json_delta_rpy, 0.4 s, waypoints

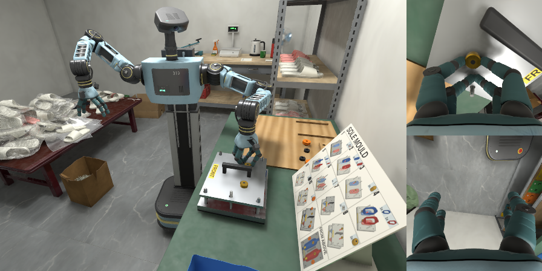R 302 -361 197, 0 0 -100, 0 100 0, 112, tips 19 -66 131, 19 66 131, -19 66 131, -19 -66 131. L 515 383 92, 1 2 -100, 35 -94 -1, 22, tips 19 17 130, 19 -21 130, -19 -5 129, -19 7 129. Base. Camera 1237 321 603, -87 -12 -48, -12 99 -3

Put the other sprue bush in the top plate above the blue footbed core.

{"right": {"position": {"x": 0.9, "y": 0.9, "z": 0.2}, "rotation": {"roll": -0.1, "pitch": 0.0, "yaw": 0.0}}, "left": {"position": {"x": 0.6, "y": 0.7, "z": 4.2}, "rotation": {"roll": -0.2, "pitch": 0.6, "yaw": 0.0}, "grip": 0.35, "thumb": {"thumb_x": 0.0, "thumb_y": 12.1, "thumb_z": 0.9}, "index": {"index_x": 0.0, "index_y": -10.4, "index_z": 0.0}, "middle": {"middle_x": 0.0, "middle_y": -19.2, "middle_z": 1.0}, "ring": {"ring_x": 0.0, "ring_y": 17.1, "ring_z": 1.0}}, "base": {"forward": 0.2, "left": -0.2, "turn_left": 0.0}}
